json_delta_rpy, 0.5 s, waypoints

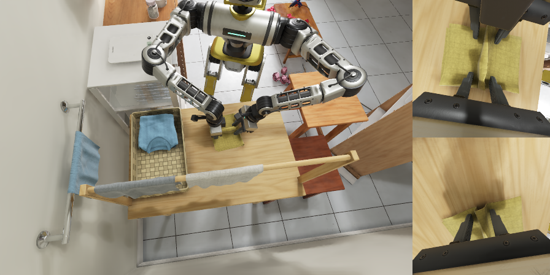R 437 3 15, -3 6 -100, -93 -38 0, 38. L 394 92 17, 16 -40 -90, -93 -37 0, 36. Base. Camera 829 60 885, -38 -10 -92, -26 97 0

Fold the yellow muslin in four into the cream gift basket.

{"right": {"position": {"x": 0.1, "y": 0.0, "z": -4.0}, "rotation": {"roll": 0.4, "pitch": 0.2, "yaw": 0.0}, "grip": 0.25}, "left": {"position": {"x": -0.4, "y": 0.8, "z": -4.9}, "rotation": {"roll": 0.6, "pitch": 0.1, "yaw": 0.4}, "grip": 0.26}, "base": {"forward": 0.1, "left": 0.0, "turn_left": 0.0}}
